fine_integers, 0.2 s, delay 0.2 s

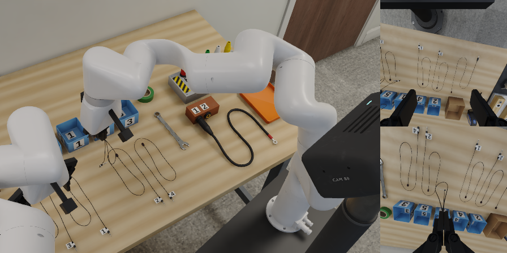R 510 11 200, 5 0 -100, -4 100 0, 1. L 421 232 230, 0 0 -100, 0 100 0, 89. Camera -112 459 1193, 38 -50 -78, -71 -70 11
50953,1080,19970,-552,30877,6,86,42121,23231,23042,-13,-31416,1,8900

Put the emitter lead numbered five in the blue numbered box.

56243,-3203,24505,1082,29957,-201,406,42128,23223,23039,-13,-31415,-1,8900
